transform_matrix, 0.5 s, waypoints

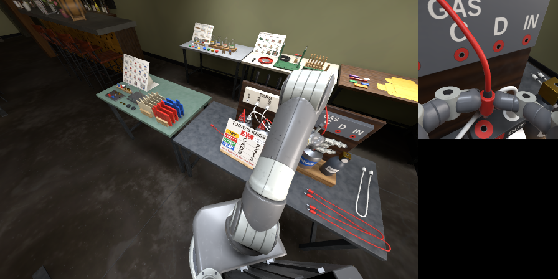R 413 -607 1048, 23 -93 -30, -97 -25 2, 11, tips 0 -19 157, 30 108 170, 0 15 159, -30 100 174. Base. Camera 15 142 1669, 62 -12 -77, -19 -98 0
matrix: 0.087 -0.969 0.230 0.413 -0.286 -0.245 -0.926 -0.607 0.954 0.015 -0.299 1.048; gripper: 0.011; thumb: 0.000 -0.019 0.157; index: 0.030 0.108 0.170; middle: 0.000 0.015 0.159; ring: -0.030 0.100 0.174
base: 0.000 0.000 0.000

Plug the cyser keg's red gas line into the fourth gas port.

matrix: 0.087 -0.969 0.230 0.413 -0.287 -0.245 -0.926 -0.607 0.954 0.015 -0.299 1.025; gripper: 0.000; thumb: 0.000 -0.006 0.151; middle: 0.000 -0.006 0.146; ring: -0.030 0.100 0.175
